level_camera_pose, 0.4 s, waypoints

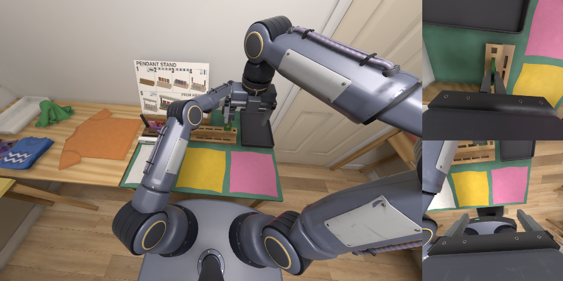R 110 337 316, 0 100 0, 100 0 -9, 110. L 102 623 567, 0 100 0, -8 0 -100, 7. Base. Head 5 55. Camera 758, 0 82 57, 100 0 0
R527584329500600500600500491110 L526656392500600500492500400007 B500500500 E500500

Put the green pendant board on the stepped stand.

L526659392500600500491500400004
